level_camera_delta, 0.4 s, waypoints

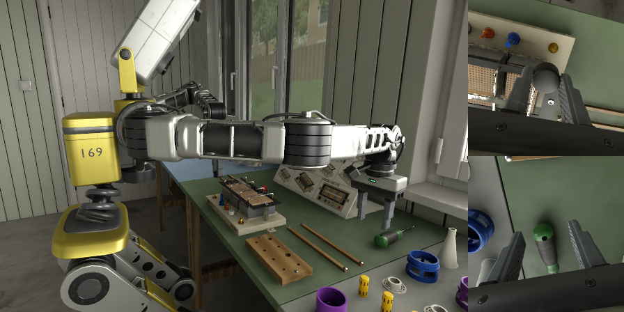R 349 316 626, 1 100 0, -55 0 84, 53. L -59 277 920, 1 100 0, -42 0 91, 31. Base. Camera 398, 0 23 97, 100 1 0

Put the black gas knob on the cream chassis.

R501500501500500500500 L487560504500500501469 B500500500
